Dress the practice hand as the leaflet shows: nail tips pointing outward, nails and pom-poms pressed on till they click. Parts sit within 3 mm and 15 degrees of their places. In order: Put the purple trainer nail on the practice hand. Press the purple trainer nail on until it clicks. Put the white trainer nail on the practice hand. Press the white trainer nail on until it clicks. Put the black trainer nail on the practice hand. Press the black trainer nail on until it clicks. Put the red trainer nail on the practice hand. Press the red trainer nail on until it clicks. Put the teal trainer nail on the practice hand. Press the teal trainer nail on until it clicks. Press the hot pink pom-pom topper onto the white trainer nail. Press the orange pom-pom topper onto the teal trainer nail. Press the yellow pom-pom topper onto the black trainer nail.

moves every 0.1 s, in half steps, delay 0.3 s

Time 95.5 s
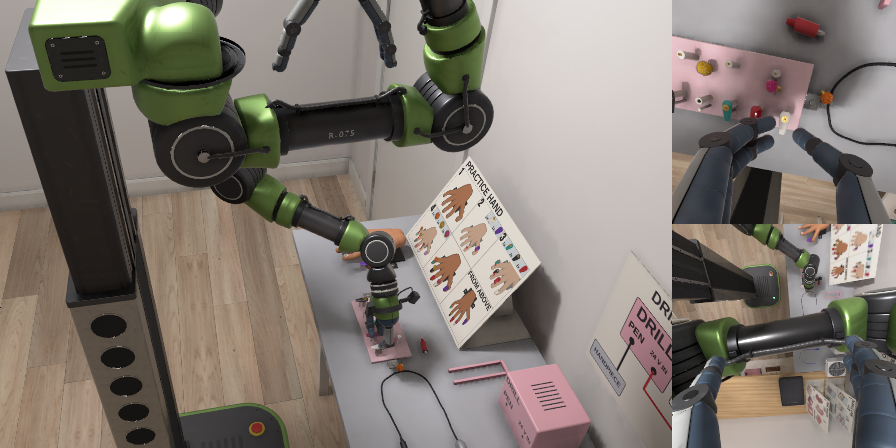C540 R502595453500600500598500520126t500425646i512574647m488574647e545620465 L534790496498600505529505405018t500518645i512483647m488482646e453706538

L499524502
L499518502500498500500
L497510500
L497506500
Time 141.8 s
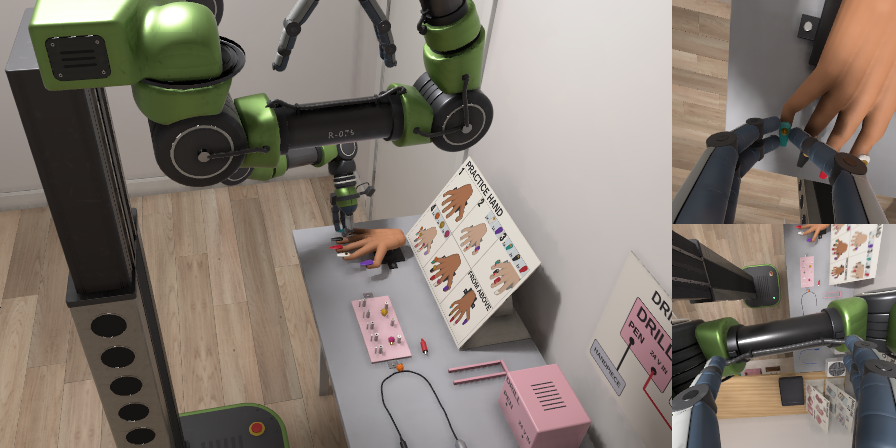C540 R502595454500600500598500520126t500425646i512574647m488574647e545620465 L516790591498600504532505405008t500514645i512488647m488489647e446707556

Lt500502500
L498498499
L498494499
L498488499t500502501
L498482499498500506500
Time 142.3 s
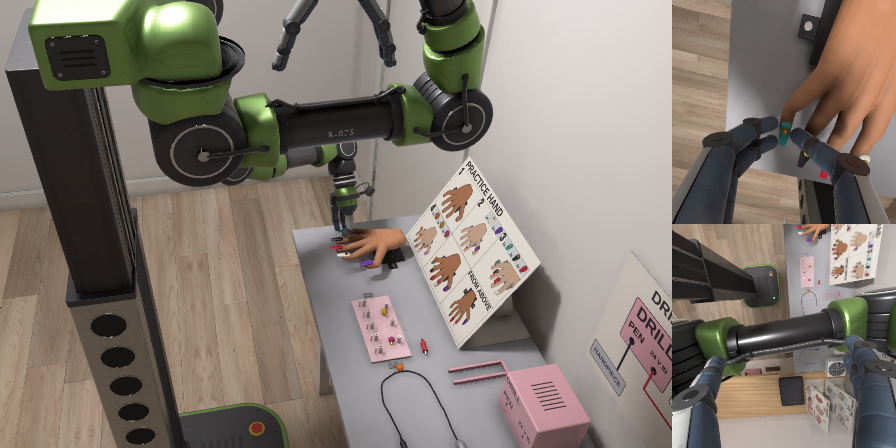C540 R502595454500600500598500520126t500425646i512574647m488574647e545620465 L516790591498600504532505405012t500516645i512485647m488487647e446707556

L498478499495500509500t500499500m500498499
L500482500495500509500t500499500m500498500
hold
hold
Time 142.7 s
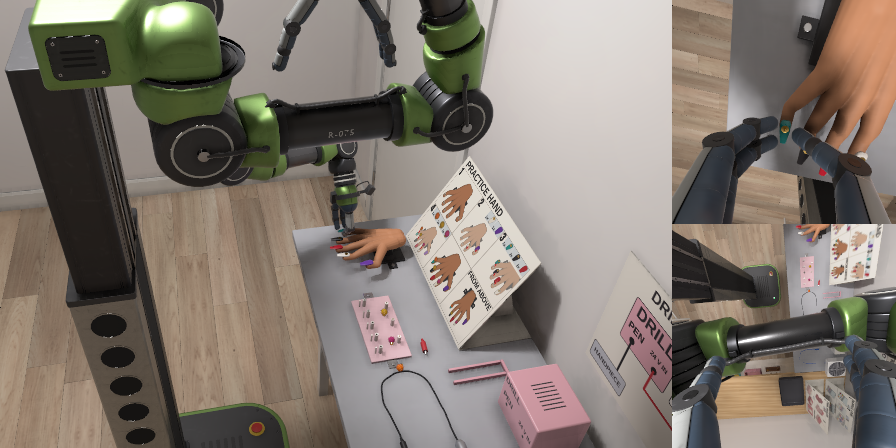C540 R502595454500600500598500520126t500425646i512574647m488574647e545620465 L516789591497600504532505405014t500518646i512485647m488487647e446707556

hold
hold
L498486493495500509500
L499476486489498519500
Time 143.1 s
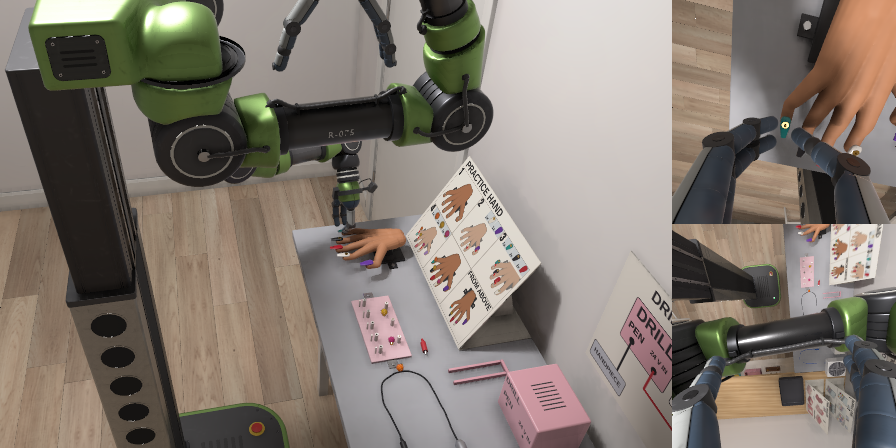C540 R502595454500600500598500520126t500425646i512574647m488574647e545620465 L516786591493600502532504405014t500517646i512485647m488485647e447707557

L500480482487500525500
L500492482485500527500
L499504489489500522500
L499508494493500515500
L498512499496500507500
